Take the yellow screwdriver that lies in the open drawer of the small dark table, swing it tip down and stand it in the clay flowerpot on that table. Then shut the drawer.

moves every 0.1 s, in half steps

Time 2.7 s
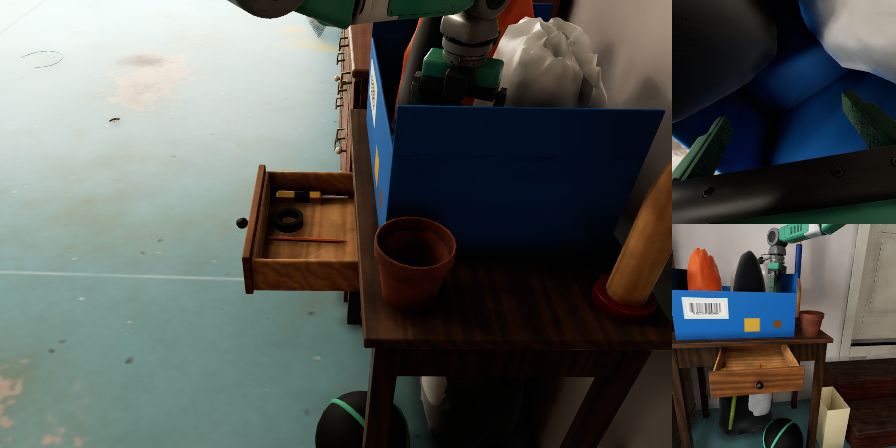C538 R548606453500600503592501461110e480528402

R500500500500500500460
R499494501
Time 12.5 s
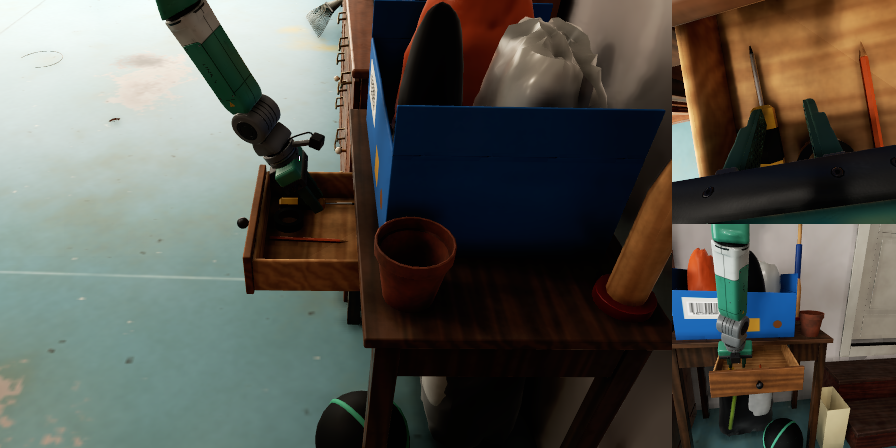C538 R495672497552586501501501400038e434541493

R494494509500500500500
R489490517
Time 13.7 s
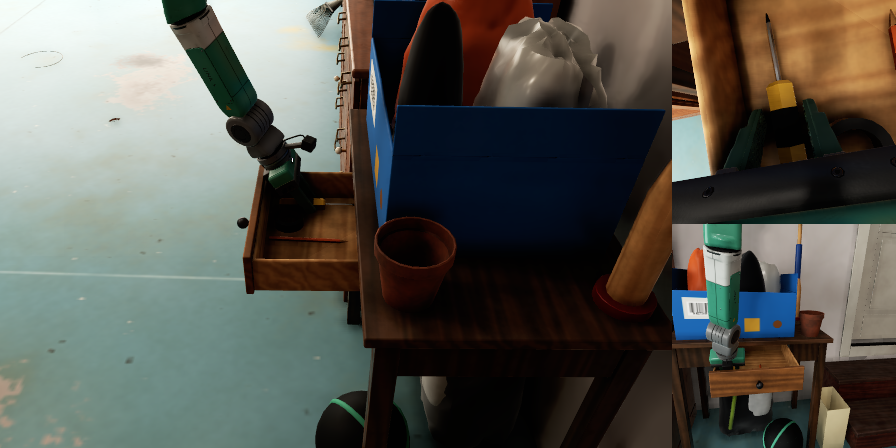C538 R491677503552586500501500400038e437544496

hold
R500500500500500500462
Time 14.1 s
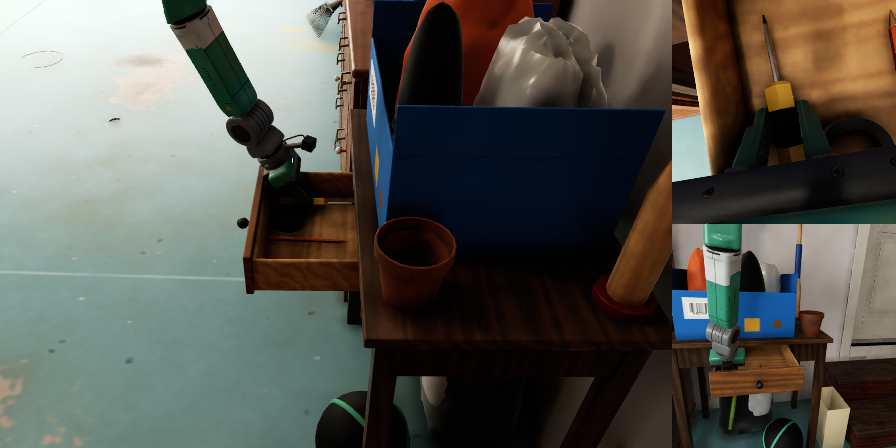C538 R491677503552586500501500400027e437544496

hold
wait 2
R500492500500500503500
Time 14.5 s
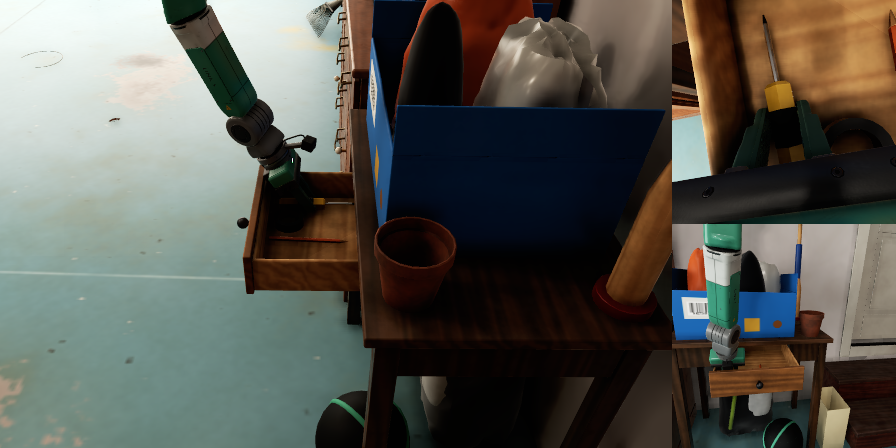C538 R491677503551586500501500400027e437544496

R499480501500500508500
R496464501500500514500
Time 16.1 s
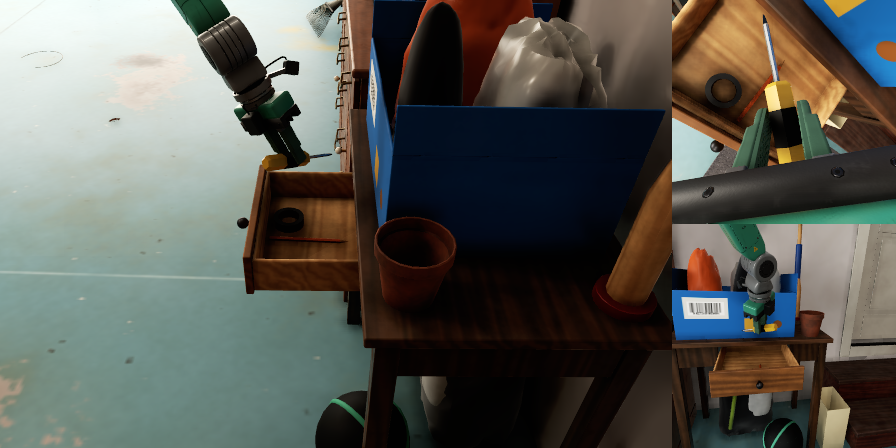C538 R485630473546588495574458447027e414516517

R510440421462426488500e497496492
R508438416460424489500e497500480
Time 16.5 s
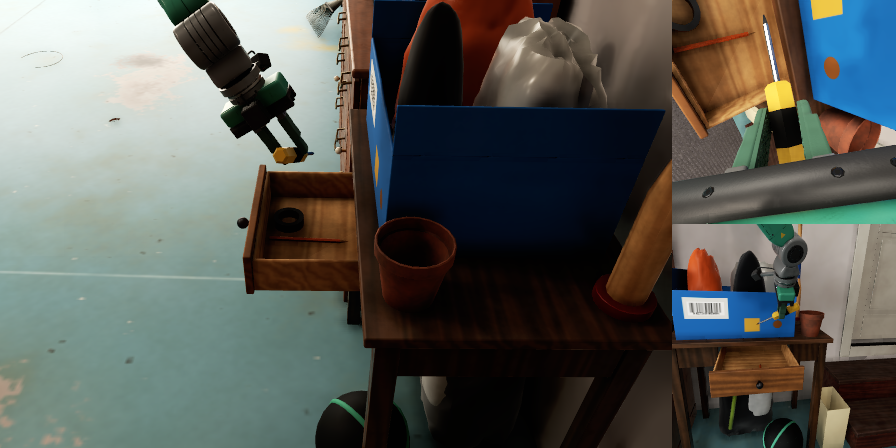C538 R486617455555583497583445509027e414516514

R511450414447430488500e531548514
R510452412443432490500e545560513
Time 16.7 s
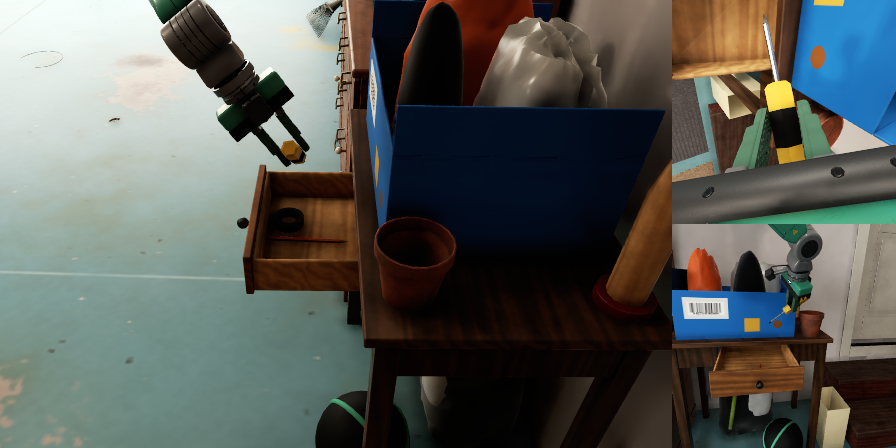C538 R487611445560580495574446540027e417521516

R508454414442434491500e548562502
R507454412442434491500e528544471
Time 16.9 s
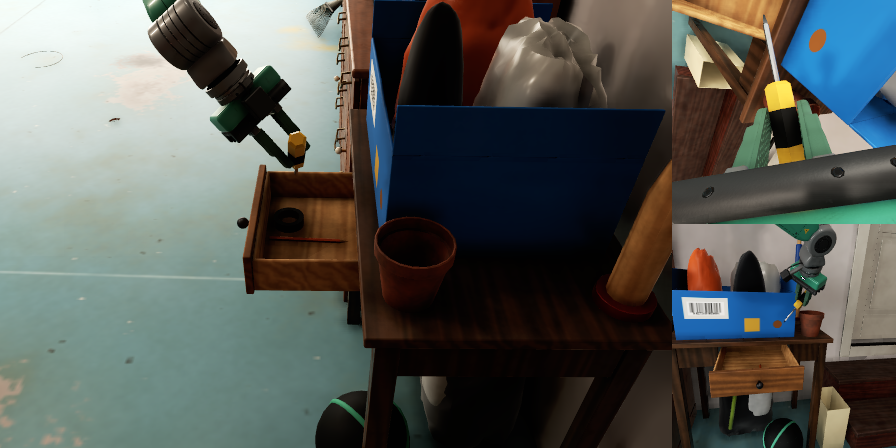C538 R488606436564576494559456568027e422528516

R507454412443436490500e508522443
R507454415443436490500
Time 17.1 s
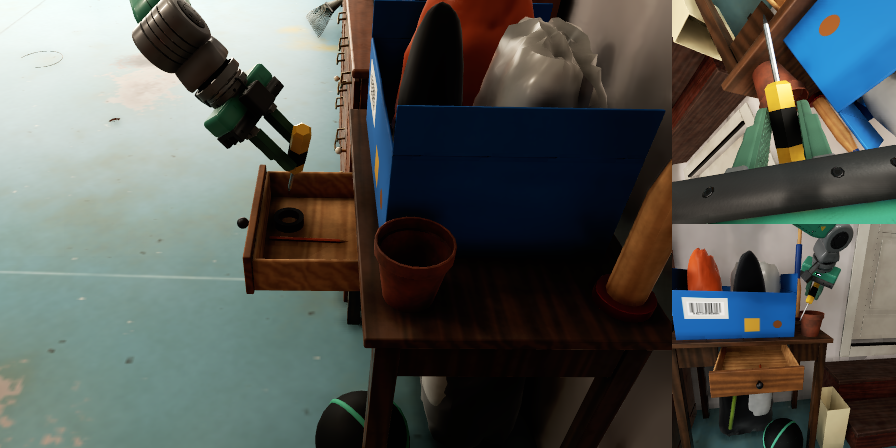C538 R489601427569573495538470588027e423530510

R510456421446440490500
R507464432453450491500
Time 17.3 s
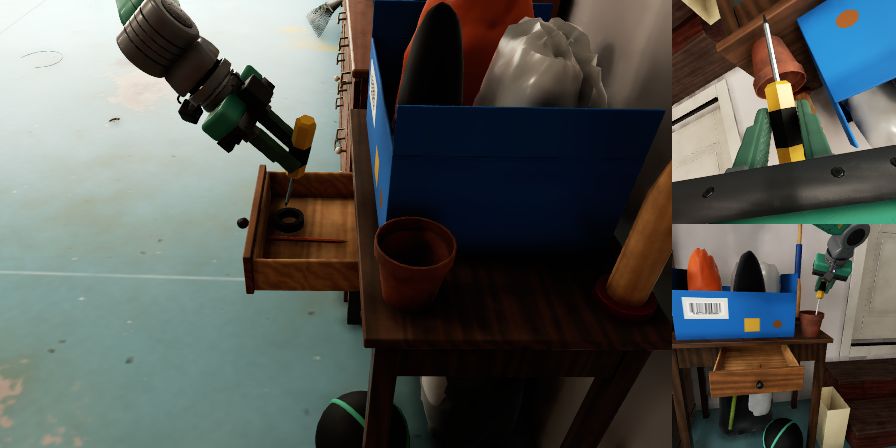C538 R490596418572569496517488598027e423531502

R505474455467464493500
R502484475480478498500
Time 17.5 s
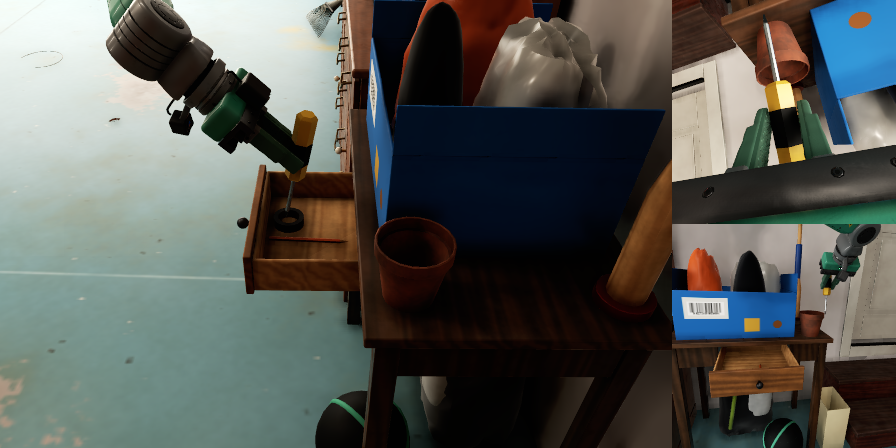C538 R490594414574567498505498600027e424532496

R500494489
hold
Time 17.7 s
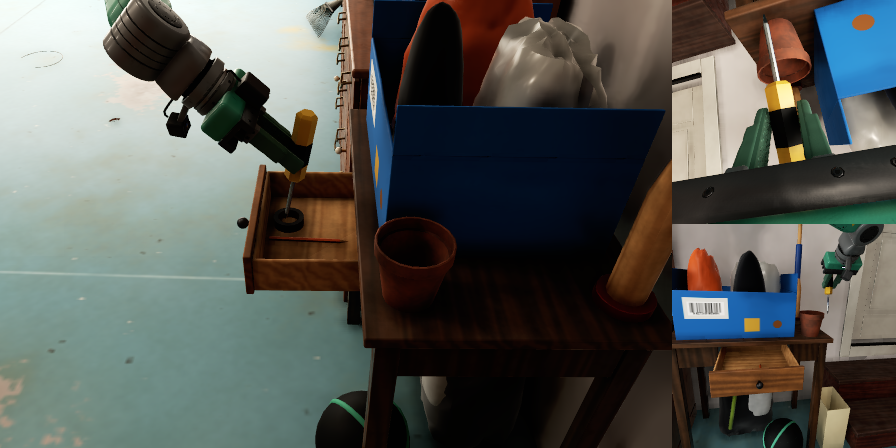C538 R490594413574567498503500600027e424532495

R500500500499500499500
hold
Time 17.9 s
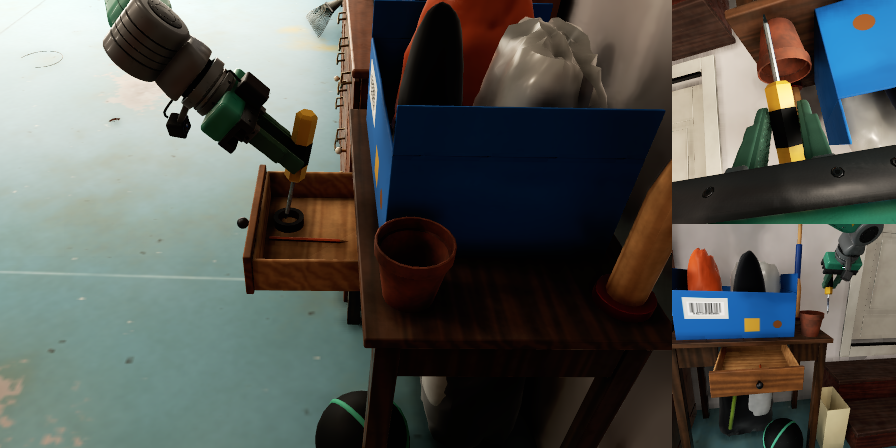C538 R490594413574567498503500600027e424532495

hold
R517500500
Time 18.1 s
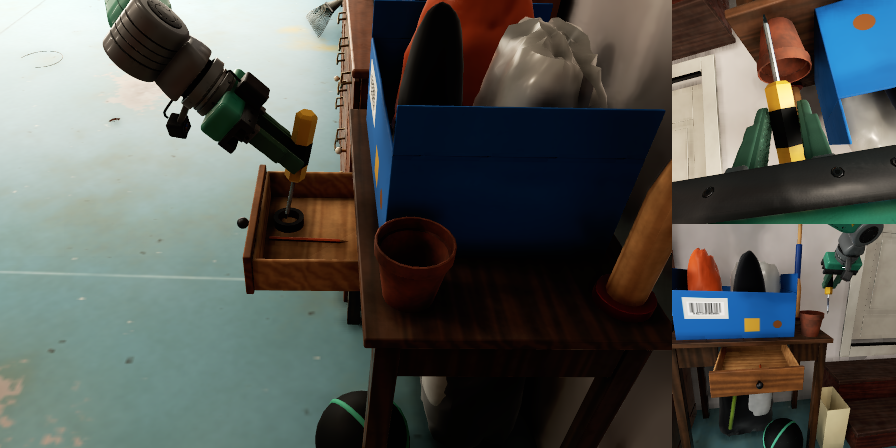C538 R490594413574567498503500600027e424532495

R540502499
R572502497
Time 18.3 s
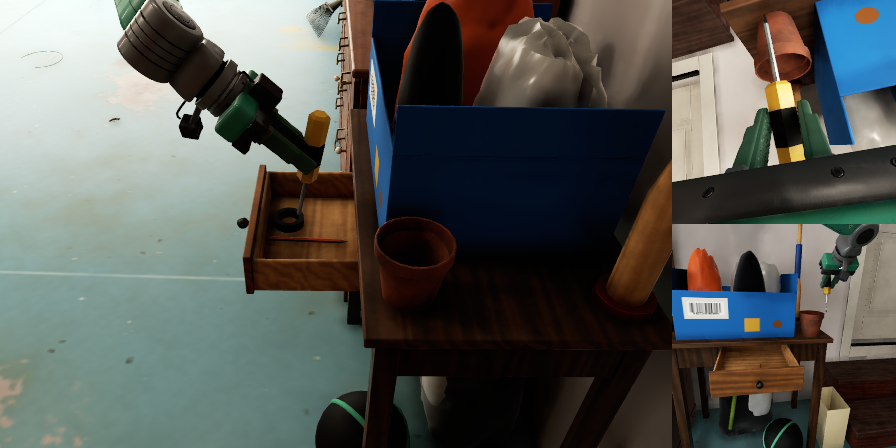C538 R496594413574567498503500600027e425533494

R593502496
R607500495
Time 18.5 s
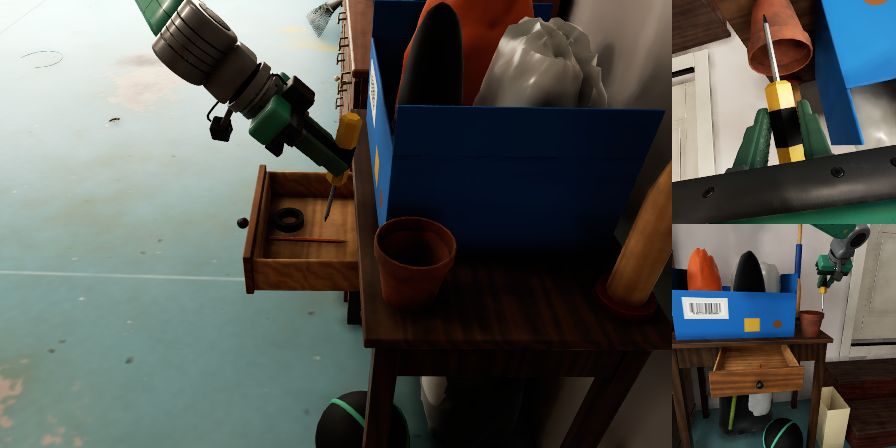C538 R507594412574567498503500600027e428535491

R612502497
R607510495
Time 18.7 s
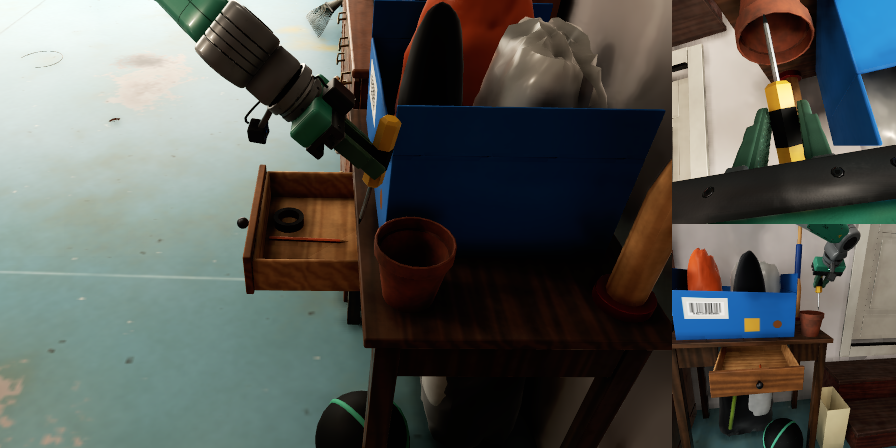C538 R519595412574567498503500600027e431538487

R599520496500500503500
R582534499500500506500
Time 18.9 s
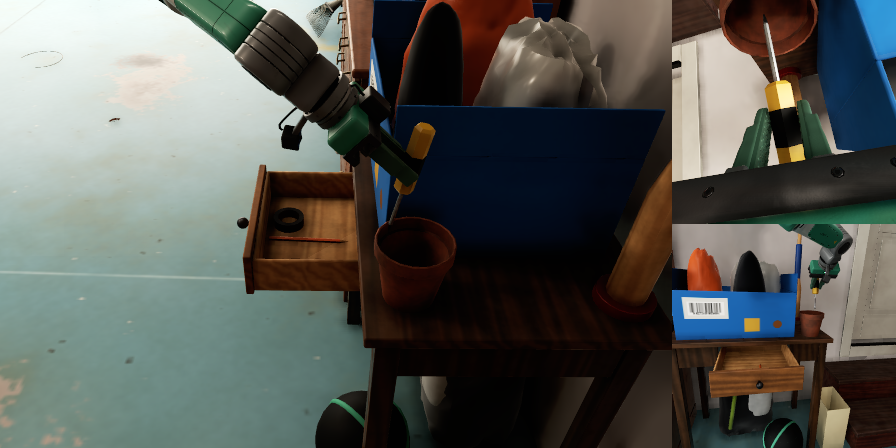C538 R530598411573568498502500600027e436541483

R566546497499502507500
R541560498500502514500
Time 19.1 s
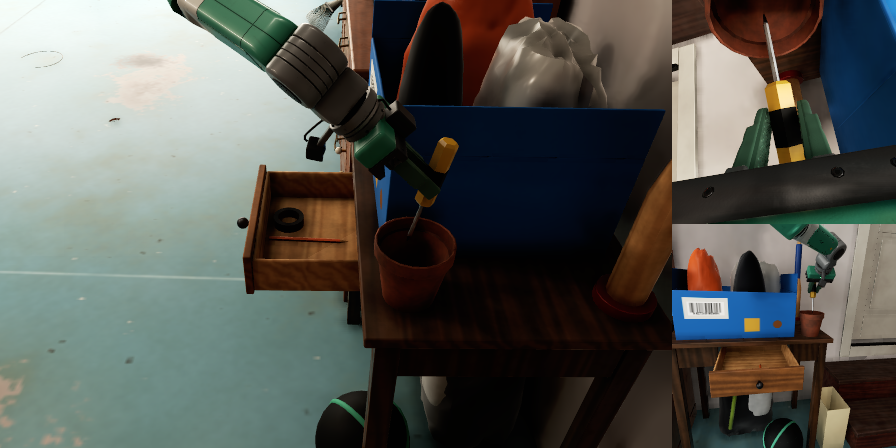C538 R536603411571570498503500600027e441544480

R523570500500500520500
R511578500499500524500
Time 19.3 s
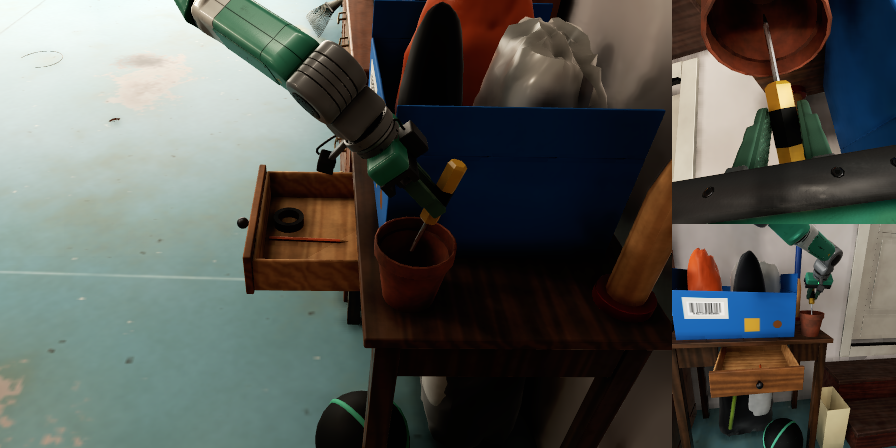C538 R538612411565576498502500600027e444545477

R504578501500500525500
R503572500500500523500
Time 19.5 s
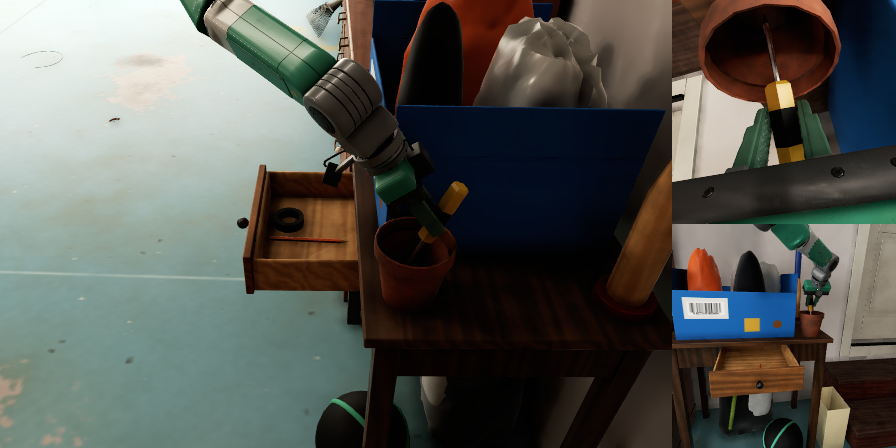C538 R539620411558581499502500600027e448546474

R500564497500502520500
R500548500500502514500
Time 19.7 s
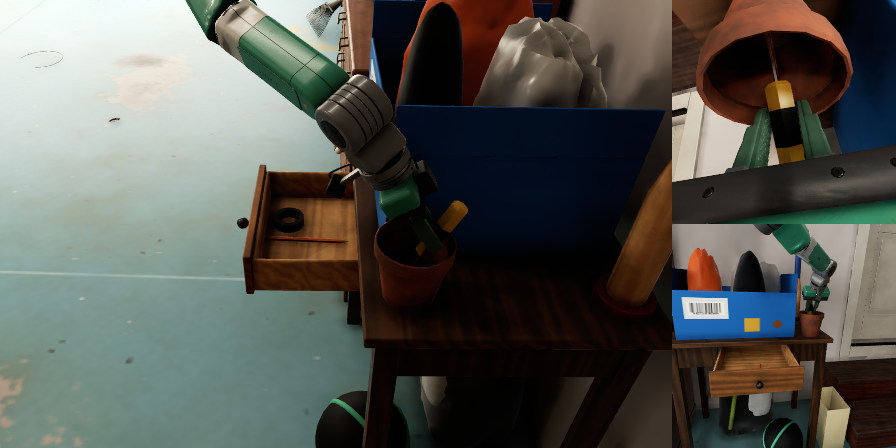C538 R539627411553585499503500600027e451547472

R499532501499500510500
R497520500
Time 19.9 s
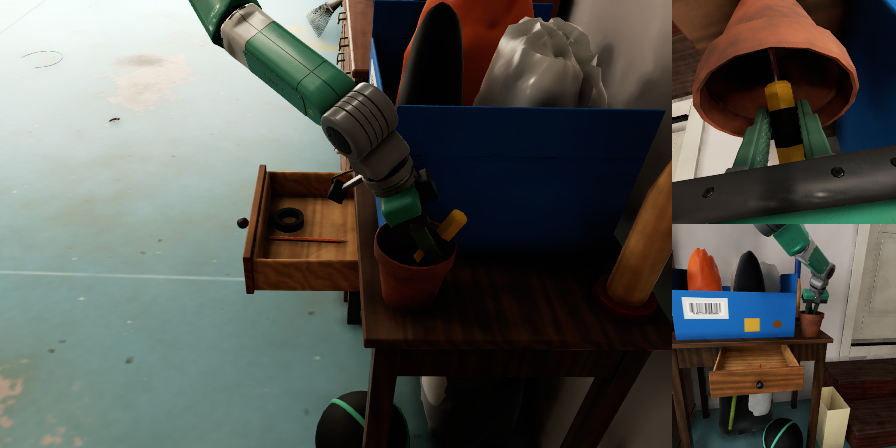C538 R539630411550586498503500600027e453548471

R500510500
R500504500
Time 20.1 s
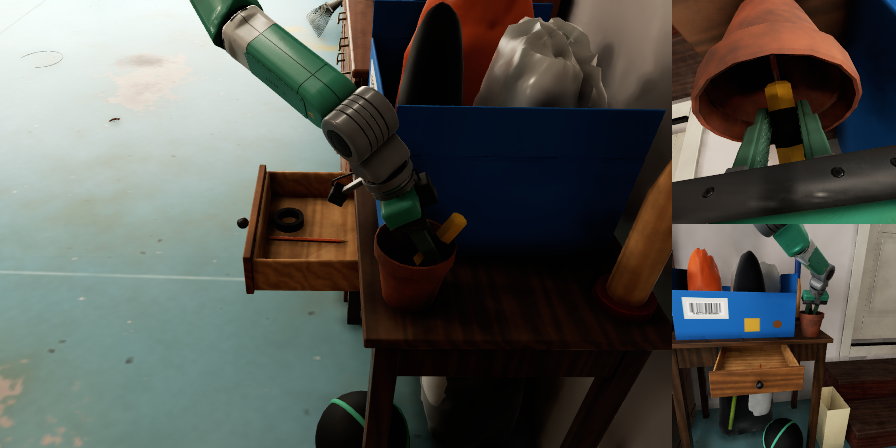C538 R539631411550587498503500600027e454548471

hold
hold
R500500500500500500513
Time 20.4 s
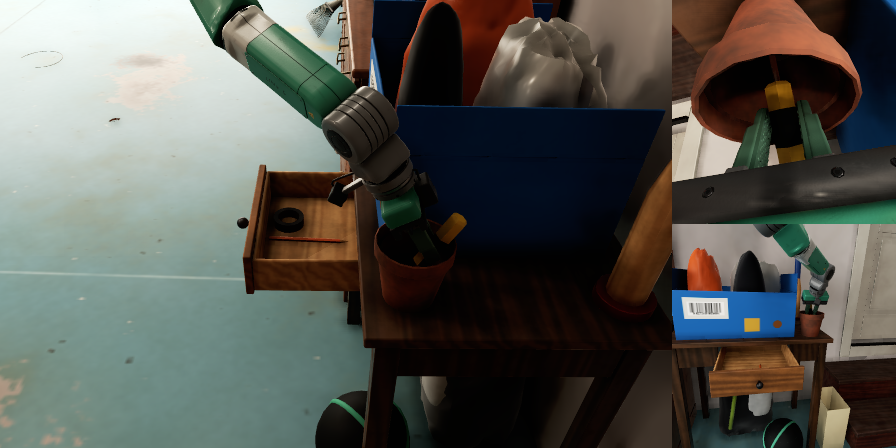C538 R539631411550587498503500600027e454548471

hold
hold
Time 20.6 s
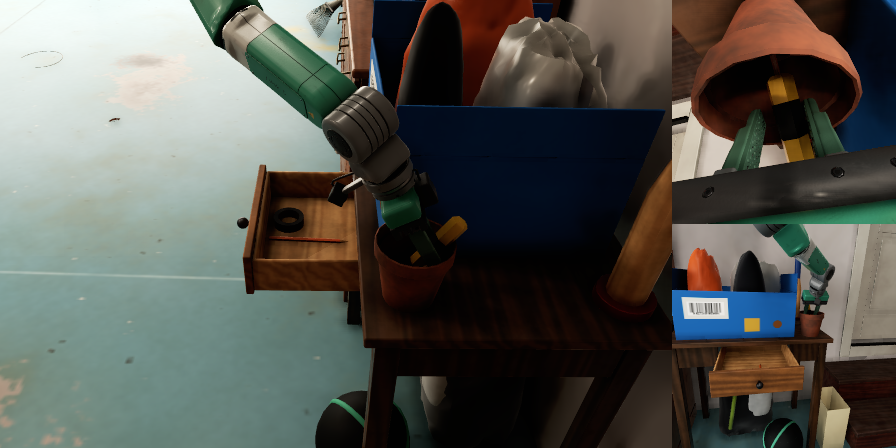C538 R539631411550587498503500600040e454548471

hold
hold
hold
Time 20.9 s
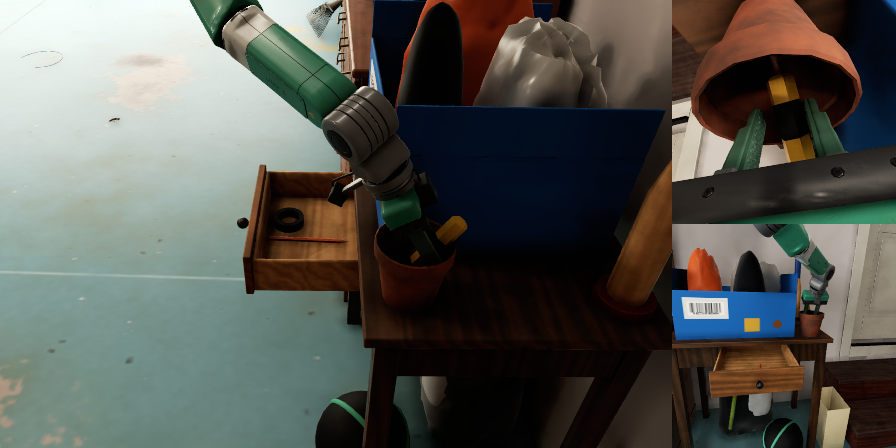C538 R539631411550587498503500600040e454548471

R494490500
R486478500e485496507
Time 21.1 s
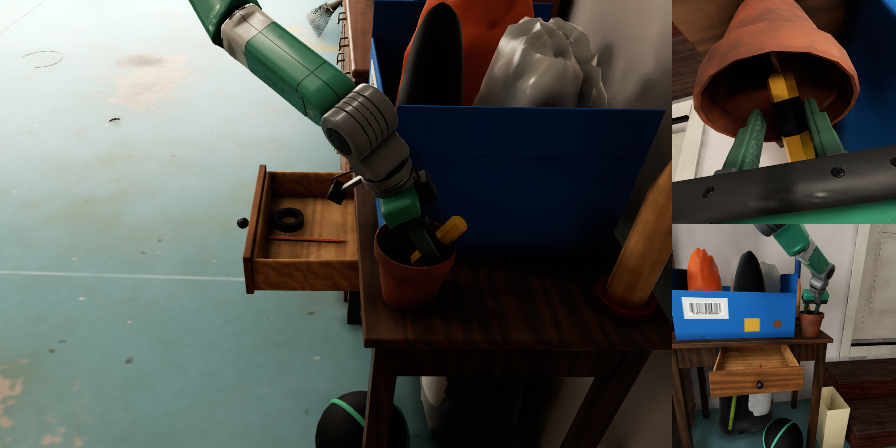C538 R538629411550587498503500600040e453548471

R475458500e470490510
R463442501e456482511
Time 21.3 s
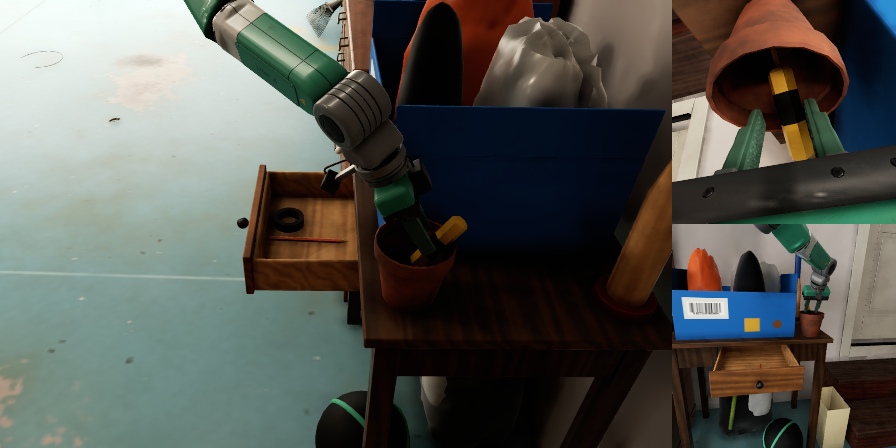C538 R535624411550587498503501600040e450547472

R445444502e447474515
R431458508501498499500e442470522
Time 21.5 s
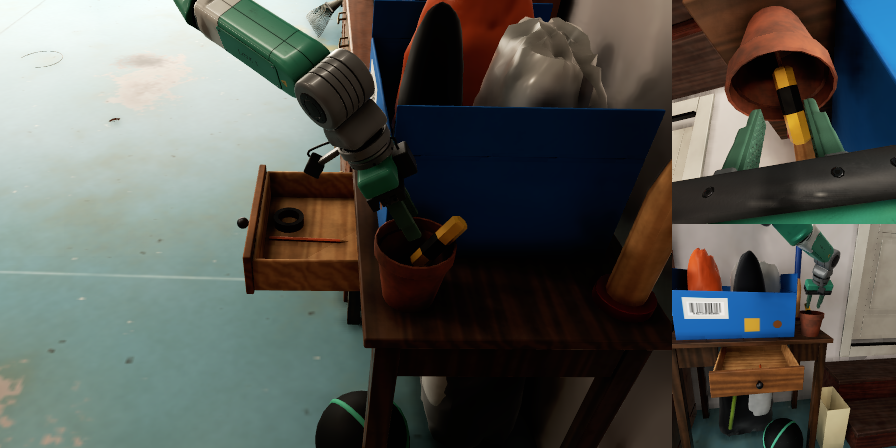C538 R528618412550587498503501600040e444544474

R414484517501498496500e441470535
R400510526501498493500e443472548
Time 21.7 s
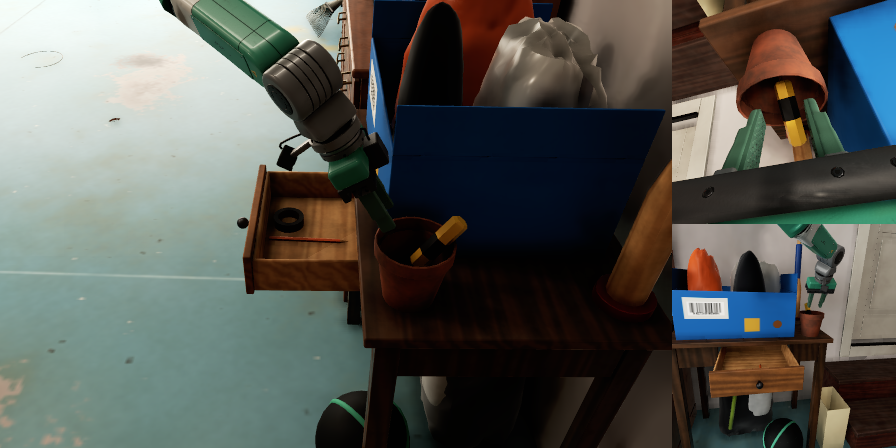C538 R518617414552586498502500600040e438541478

R399530544e450474557
R402542558500498497500e457476564
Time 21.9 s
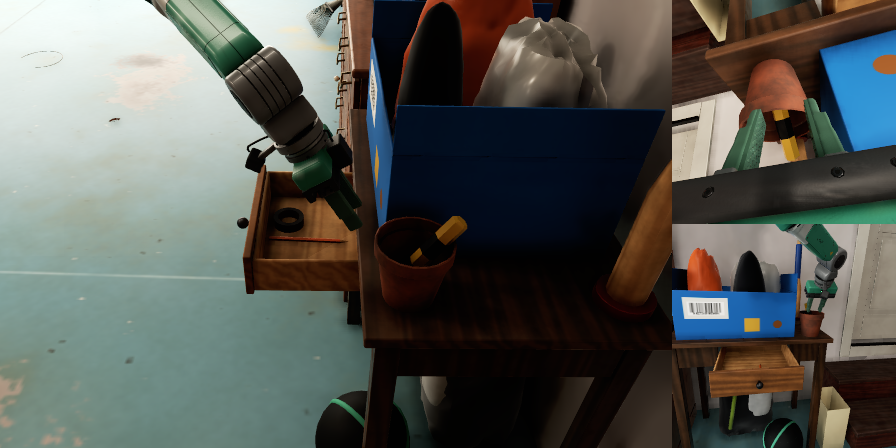C538 R508621419553585499502500600040e432538484

R405550569501498496500e464478568
R405552572
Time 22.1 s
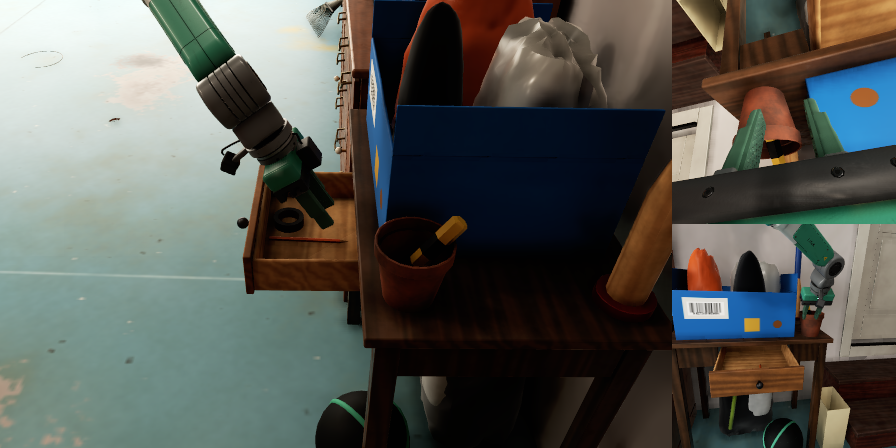C538 R497626427554584499501500600040e428536491

R406554574500500497500
R409552574500498497500
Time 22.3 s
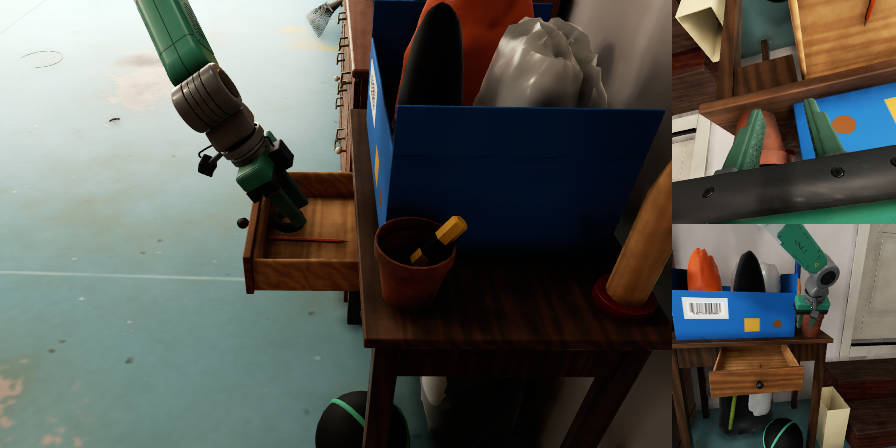C538 R487632435555583499501500600040e426534499

R409552574
R406552574501498499500
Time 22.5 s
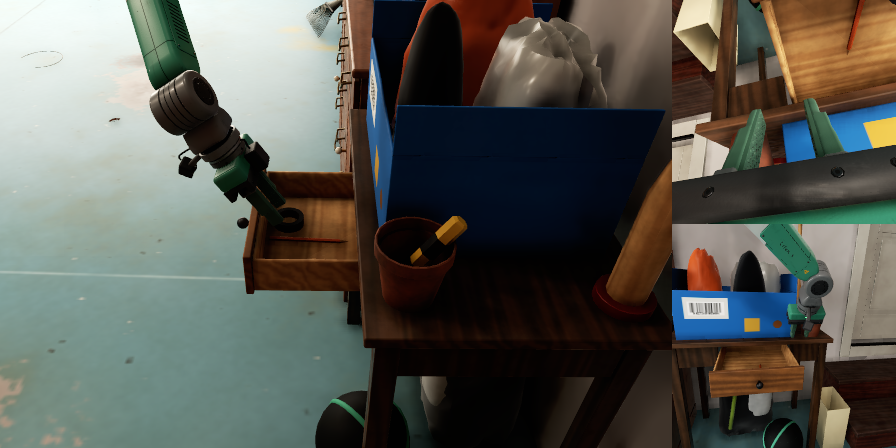C538 R477638443556583499501500600040e425532504

R408554575
R409554574500500497500
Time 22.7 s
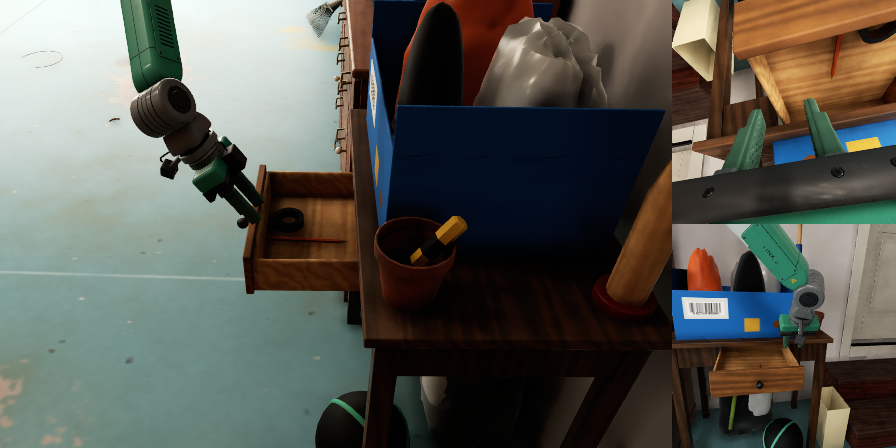C538 R467644452557582500500500600040e425532509

R416556572500500497500
R429558571
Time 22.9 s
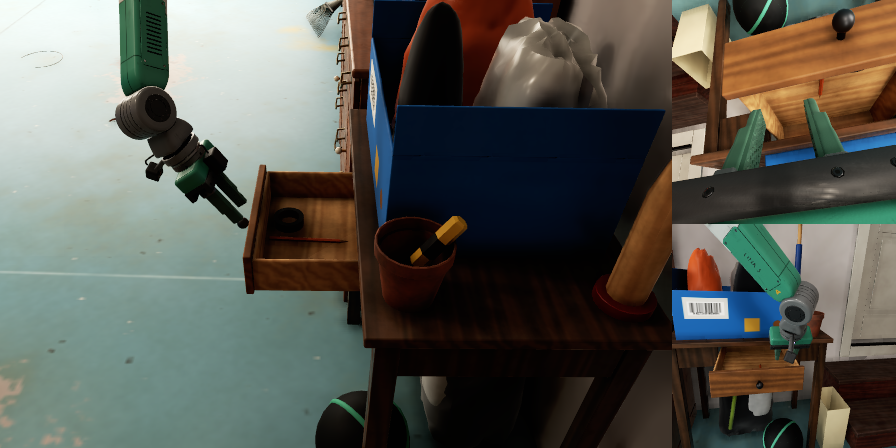C538 R458650460558582499501500600040e427534513

R450566566500498500500
R471572564501498499500
